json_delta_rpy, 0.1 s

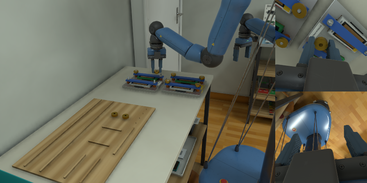R 243 -261 81, 0 0 -100, -26 -97 0, 94. L 487 244 100, 2 1 -100, 68 73 2, 29. Base. Camera -324 1152 567, 66 -61 -44, -70 -71 -6

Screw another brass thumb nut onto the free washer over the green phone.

{"left": {"position": {"x": 6.5, "y": -17.3, "z": 0.4}, "rotation": {"roll": -0.3, "pitch": 0.8, "yaw": 6.8}, "grip": 0.19}}
